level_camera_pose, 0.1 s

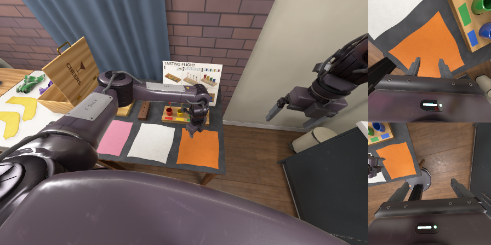R 351 345 233, 0 100 0, 97 0 -25, 110. L 61 627 341, 0 100 0, 72 0 69, 47. Base. Camera 751, 0 84 55, 100 0 0
R588586308500600500597500475110 L515657335500600500572500569047 B500500500

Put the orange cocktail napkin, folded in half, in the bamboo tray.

L512659334500600500561500580044
